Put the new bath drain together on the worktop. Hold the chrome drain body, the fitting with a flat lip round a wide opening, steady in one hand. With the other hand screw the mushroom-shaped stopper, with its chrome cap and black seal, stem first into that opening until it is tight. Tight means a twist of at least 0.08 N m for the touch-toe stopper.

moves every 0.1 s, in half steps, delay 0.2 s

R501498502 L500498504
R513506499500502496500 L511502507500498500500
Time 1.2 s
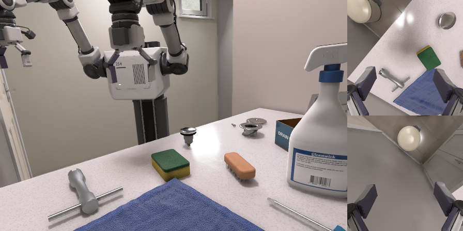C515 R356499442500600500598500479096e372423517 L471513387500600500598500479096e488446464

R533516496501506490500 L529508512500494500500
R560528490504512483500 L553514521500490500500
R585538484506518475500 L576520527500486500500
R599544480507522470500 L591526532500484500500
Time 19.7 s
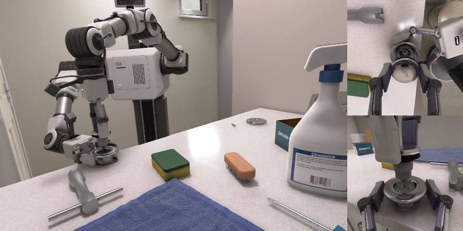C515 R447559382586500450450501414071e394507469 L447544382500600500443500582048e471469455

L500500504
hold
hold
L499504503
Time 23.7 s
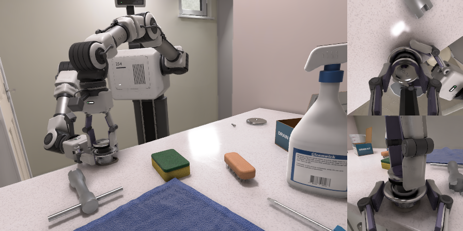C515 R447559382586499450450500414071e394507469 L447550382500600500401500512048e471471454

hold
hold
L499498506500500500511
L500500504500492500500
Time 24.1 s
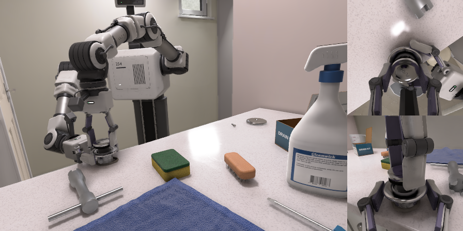C515 R448559382586499450450500414071e394507469 L447550382500600500401500511048e471471454

L500500504500454500500
L500500504500412500500
L500500504500392500500
L499498503500388500500
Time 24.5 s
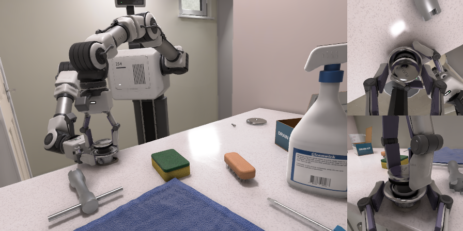C515 R448559382586500450450500414071e394507469 L447550382500600500402500478059e471471454

L499498503500390500500
L499498506500390500500
L499498506500388500500
L500498504500388500500
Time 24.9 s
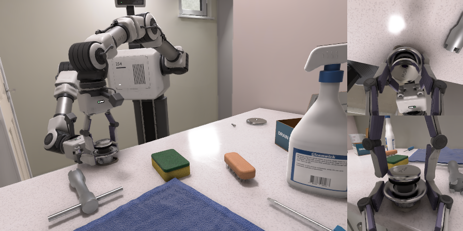C515 R448559382586499450450500414071e394507469 L447550382500600500451500413059e471471454

L500498504500390500500
L500498504500390500500
L499498503498388501500
L499498503498388501500
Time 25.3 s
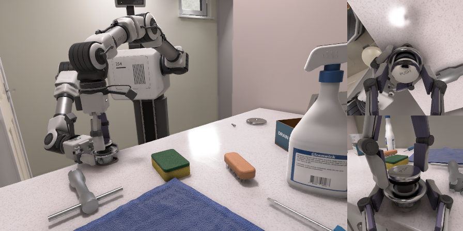C515 R448559382586499450450500414071e394507469 L447550382500600500532500405059e471471454

L500498504500388500500
L500498504500388500500
L500498504500388500500
L499498506500388500500
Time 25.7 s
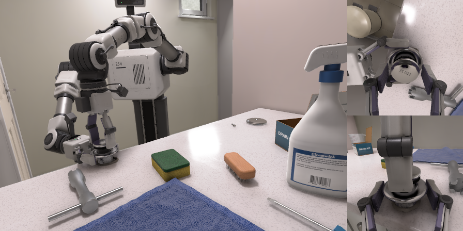C515 R448559382586499450450500414071e394507469 L448550382500600500592500460059e471471454

L498498504500388500500
L499498503500390500500
L500498504498388501500
L500498504498388501500
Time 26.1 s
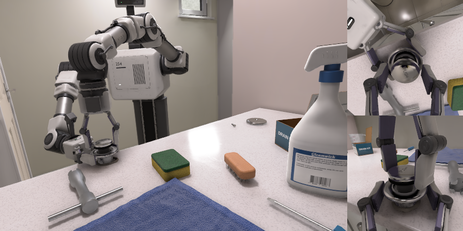C515 R448559382586499450450500414071e394507469 L447550382500600500591500541059e471472454

L500498504500390500500
L499498503500404500486
L499498503500482500500
L500498504500566500500
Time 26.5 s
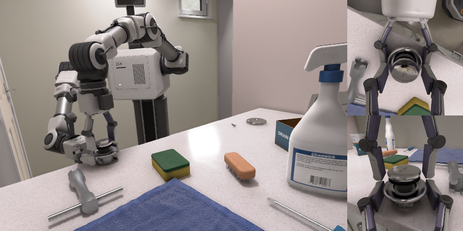C515 R448559382586500450450500414071e394507469 L447550382500600500534500594059e471472454

L500498504500604500500
L500498504500610500500
L500498504500612500495
L500498504500614500500
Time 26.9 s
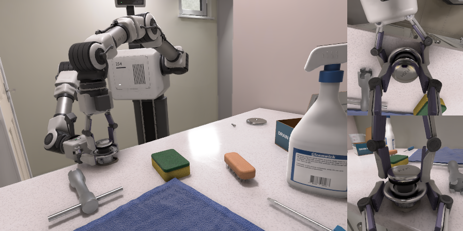C515 R448559382586500450450500414071e394507469 L447550382500600500576500564049e471471454

L499498506500610500500
L498498504500612500500
L498498504500612500500
L500498504500612500500
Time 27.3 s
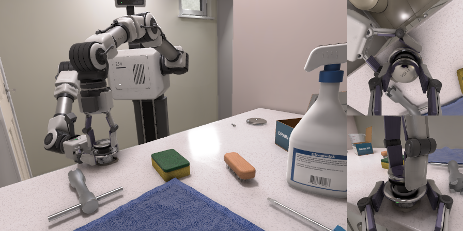C515 R448559382586500450450500414071e394507469 L447550382500600500597500476048e471471454

L500498504500612500500
L500498504500612500500
L500498504500610500500
L500498504500612500500
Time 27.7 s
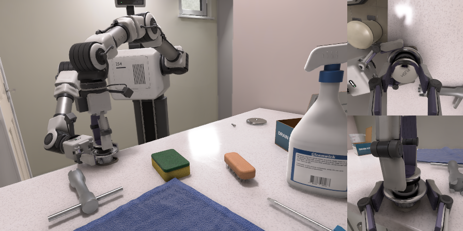C515 R448559382586500450450500414071e394507469 L447550382500600500547500412048e471471454

L499498506500612500500
L499498506500610500500
L499498506500612500500
L500498504500612500500
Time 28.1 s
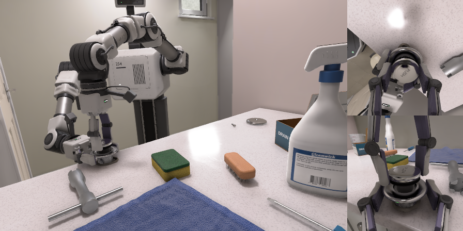C515 R448559382586500450450500414071e394507469 L447550382499600500476500403048e471471454

L500498504500612500500
L500498504499610498500
L499498506499612498500
L499498506500604500500
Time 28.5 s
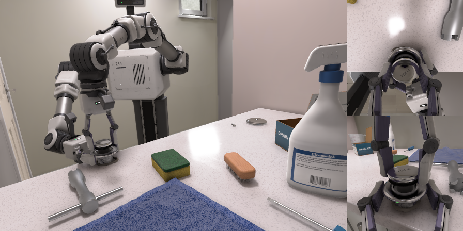C515 R448559382586499450450500414071e394507469 L448550382499600500407499462048e471471454

L499498503500564500500
L500498504500524500500
L500498504
hold
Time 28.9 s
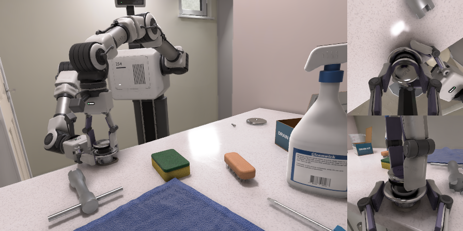C515 R448559382586499450450500414071e394507469 L447550382499600500401499511048e471471454

L500498504500500500510
hold
hold
hold
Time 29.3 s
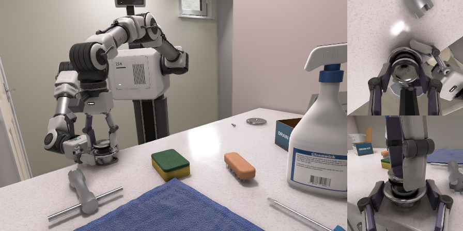C515 R448559382586500450450500414071e394507469 L448550382499600500401499512059e471471454

L498498504500492500500
L498498504500454500500
L500498504500412500500
L500498504500392500500
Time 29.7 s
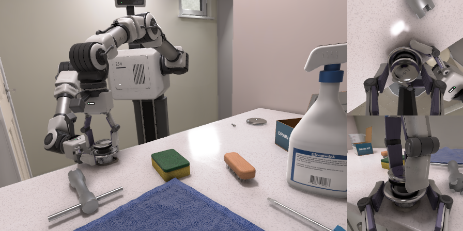C515 R448559382586499450450500414071e394507469 L447550382499600500400499497058e471471454

L500498504500388500500
L499498503500390500500
L499498503500388500500
L500498504500388500500
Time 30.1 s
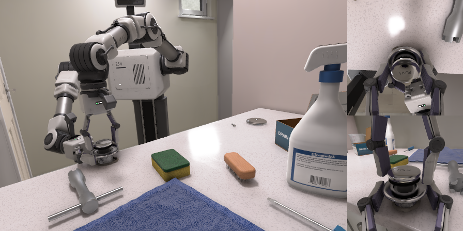C515 R448559382586499450450500414071e394507469 L447550382499600500427500432058e471471454

L500498504500390500500
L500498504500390500500
L499498506500388500500
L498496504500388500500
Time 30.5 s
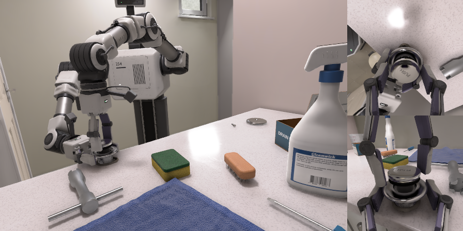C515 R448559382586499450450500414071e394507469 L448550382499600500501500400058e471471454

L499496503500390500500
L500498504500390500500
L500500504500388500500
L500498504500388500500
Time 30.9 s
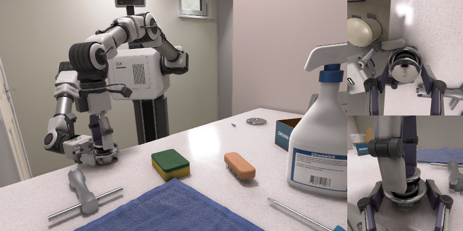C515 R448559382586499450450500414071e394507469 L447550382500600500581500442058e471471454

L500498504501390502500
L499498503501390502500
L499498503500390500500
L500498504500388500500
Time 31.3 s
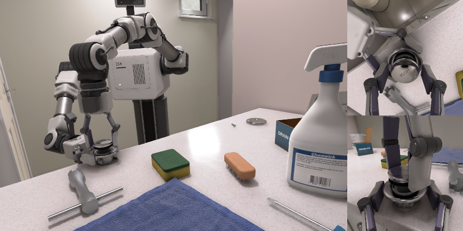C515 R448559382586499450450500414071e394507469 L447550382499600501598500521058e471472454

L499498506500388500500
L500498504500388500500
L499498503500404500487
L499498503500482500500
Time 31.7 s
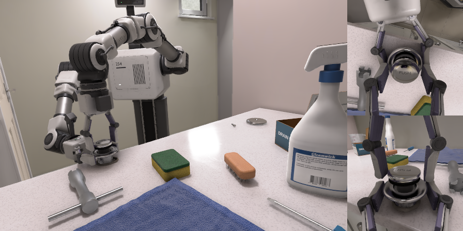C515 R448559382586500450450500414071e394507469 L447550382500600501558500581058e471472454

L500498504499564498500
L500498504497604499500
L499498506498612501500
L500498504500612500495
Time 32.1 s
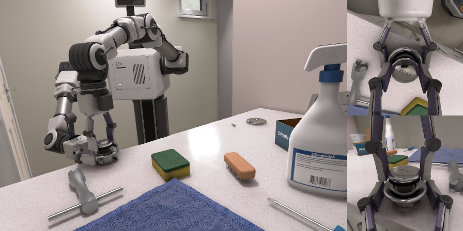C515 R448559382586499450450500414071e394507469 L447550382500600500569500572048e471471454

L499498503500610500500
L499498503500612500500
L499498506500610500500
L499498506500612500500
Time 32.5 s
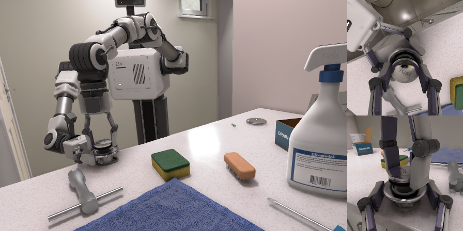C515 R448559382586500450450500414071e394507469 L447550382500600500600500496048e471472454

L500498504500612500500
L499498503500612500500
L500498504500610500500
L499498506500610500500
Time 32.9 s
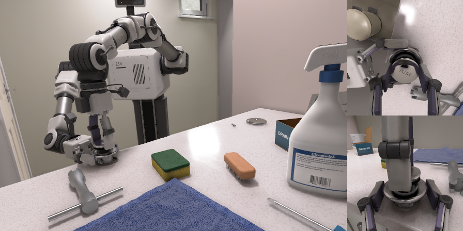C515 R448559382586500450450500414071e394507469 L447551382500600500571500430048e471471454

L499498506500610500500
L499498506500612500500
L500498504500612500500
L500498504500610500500
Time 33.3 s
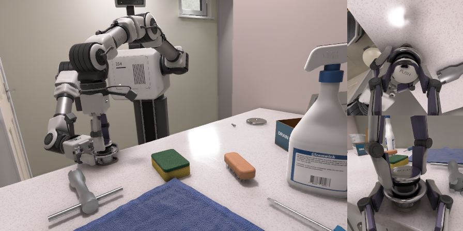C515 R447559382586500450450500414071e394507469 L447551382500600500496500400048e471471454

L500498504500612500500
L500498504500612500500
L499498506500612500500
L499498506499612498500
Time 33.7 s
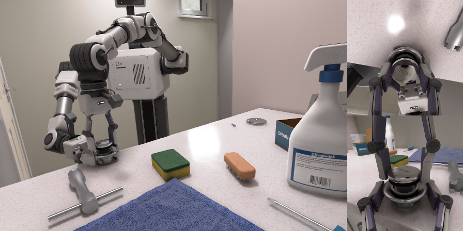C515 R448559382586499450450500414071e394507469 L447551382499600500417499444048e471471454

L499498506499604498500
L500498504500566500500
L499498503500524500500
hold
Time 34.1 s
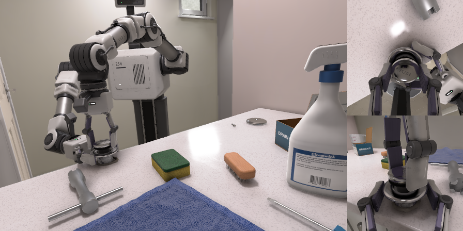C515 R448559382586499450450500414071e394507469 L447551382499600500400500510048e471471454

hold
L500498504500500500511
hold
hold
